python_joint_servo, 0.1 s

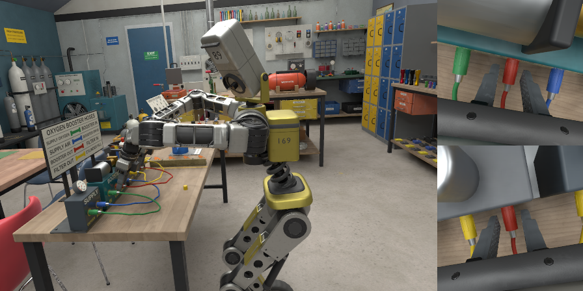R joints 104 35 -116 89 -97 61 -121, 570 -180 65, 37 -1 -93, -2 -100 0, 30. L joints 98 14 -107 78 -100 67 -113, 573 35 65, 38 -1 -92, -2 -100 0, 30. Torso joints 330. Base. Camera 74 1134 520, 8 -96 -27, -100 -7 -7
right.servo_j([1.819, 0.605, -2.016, 1.550, -1.687, 1.060, -2.118])
right.gripper.move(0.030)
left.servo_j([1.712, 0.239, -1.872, 1.353, -1.744, 1.165, -1.973])
left.gripper.move(0.030)
torso.move(0.330)
base.move(0.000, 0.000, 0.000)

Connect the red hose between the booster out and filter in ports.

right.servo_j([1.851, 0.620, -2.006, 1.579, -1.673, 1.089, -2.116])
right.gripper.move(0.034)
left.servo_j([1.753, 0.248, -1.878, 1.381, -1.713, 1.176, -1.967])
left.gripper.move(0.034)
